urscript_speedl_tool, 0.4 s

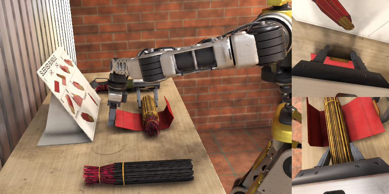R -15 513 1290, 4 78 -62, -100 0 -6, 57. L -157 519 1176, -23 97 -1, -6 0 100, 70. Base. Camera 544, -2 35 94, 100 5 0

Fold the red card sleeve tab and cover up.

speedl(in_tool([0.000, 0.000, 0.000, 0.00, 0.00, 0.00]), a=5) # right
rq_move(186) # right
speedl(in_tool([-0.021, 0.003, -0.059, 0.01, 0.12, 0.03]), a=5) # left
rq_move(94) # left
set_base([0.000, 0.000, 0.000])
